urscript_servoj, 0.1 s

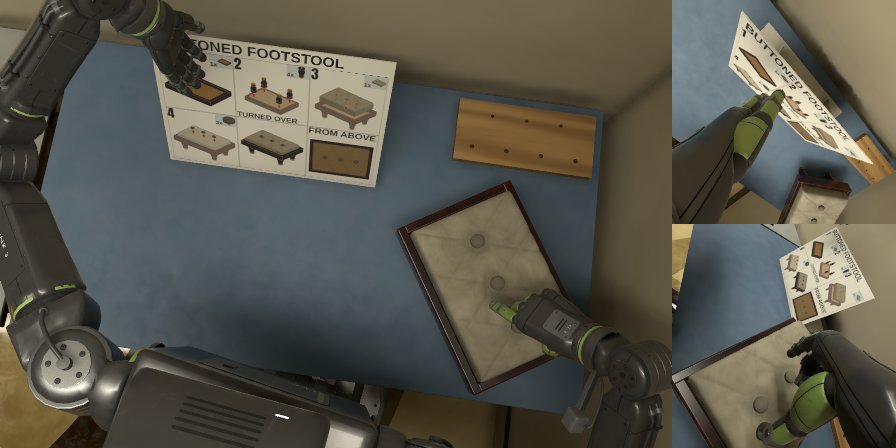R joints -15 54 36 126 98 -99 -44, 283 -343 234, -1 -1 -100, 37 93 -1, 61, tips 16 -3 123, 15 102 124, 7 44 74, -10 41 66, -21 39 60. L joints 77 49 -47 89 98 -102 137, 515 203 391, 13 -88 -46, 1 -46 89, 30, tips 55 -104 75, 27 -144 97, 4 -154 102, -18 -145 98, -40 -123 85. Torso joints 455. Base. Camera 177 -65 1236, 17 5 -98, 31 -95 0
servoj([-0.2584, 0.9445, 0.6326, 2.1975, 1.7119, -1.7218, -0.7694]) # right
rq_move(92) # right
set_thumb([0.016, -0.003, 0.123]) # right
set_index([0.015, 0.102, 0.124]) # right
set_middle([0.007, 0.044, 0.074]) # right
set_ring([-0.010, 0.041, 0.066]) # right
set_little([-0.021, 0.039, 0.060]) # right
servoj([1.3524, 0.8535, -0.8283, 1.5570, 1.7018, -1.7844, 2.3956]) # left
rq_move(176) # left
set_thumb([0.055, -0.104, 0.075]) # left
set_index([0.027, -0.144, 0.097]) # left
set_middle([0.004, -0.154, 0.102]) # left
set_ring([-0.018, -0.145, 0.098]) # left
set_little([-0.040, -0.123, 0.085]) # left
set_torso([0.455])
set_base([0.000, 0.000, 0.0000])

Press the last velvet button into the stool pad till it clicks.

servoj([-0.2642, 1.0416, 0.7007, 2.2706, 1.8337, -1.6997, -0.6377]) # right
rq_move(65) # right
set_thumb([0.016, -0.011, 0.123]) # right
set_index([0.015, 0.105, 0.123]) # right
set_little([-0.021, 0.039, 0.059]) # right
rq_move(175) # left
set_ring([-0.018, -0.144, 0.098]) # left
set_base([0.000, 0.000, 0.0003])
